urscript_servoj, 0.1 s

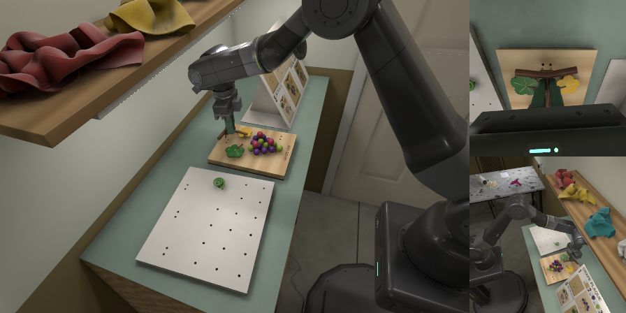R joints 13 54 59 -2 72 -19, 641 -204 79, -9 0 -100, 11 -99 -1, 7. Torso joints 472. Base. Camera 356 394 583, 31 -66 -69, -93 -37 -6
servoj([0.2227, 0.9353, 1.0368, -0.0262, 1.2546, -0.3288])
rq_move(239)
set_torso([0.472])
set_base([0.000, 0.000, 0.0000])

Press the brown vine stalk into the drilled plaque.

servoj([0.2217, 0.9334, 1.0403, -0.0260, 1.2529, -0.3277])
rq_move(255)
